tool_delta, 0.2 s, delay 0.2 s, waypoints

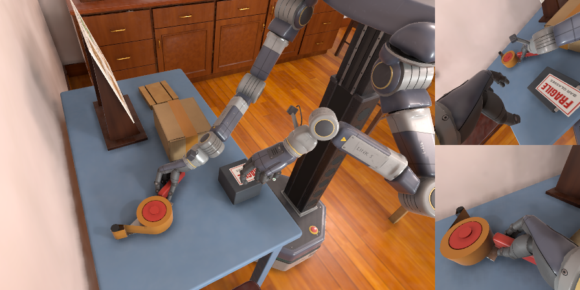R -132 807 534, -22 74 -63, -94 2 34, 15, tips 17 23 128, 22 57 126, 7 49 121, -9 32 106, -21 32 95. L 166 632 489, -1 100 0, 98 1 20, 80, tips 15 1 124, 23 -94 126, 6 -94 125, -10 -40 66, -22 -40 59. Base. Camera 825, 5 72 69, 100 -7 0

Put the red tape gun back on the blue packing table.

R505500495500501500497t500499500i500501500m501501500r500501500l500501500 L500500500500500500499t500500500m500500500r500500500l500500500 B500500500
